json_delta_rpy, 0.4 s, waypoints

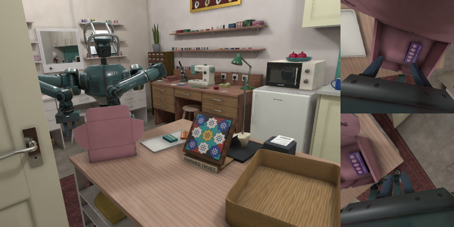R 437 -197 127, -1 0 -100, 4 -100 0, 24. L 460 37 131, 1 -1 -100, 9 -100 1, 76. Base. Camera 1650 55 557, -93 22 -29, 25 97 -4

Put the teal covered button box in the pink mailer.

{"right": {"position": {"x": -0.1, "y": 0.2, "z": 0.2}, "rotation": {"roll": -0.1, "pitch": 0.0, "yaw": 0.0}}, "left": {"position": {"x": -25.8, "y": 150.5, "z": -13.0}, "rotation": {"roll": 0.3, "pitch": 0.4, "yaw": 7.0}}, "base": {"forward": 0.0, "left": -0.2, "turn_left": 0.0}}
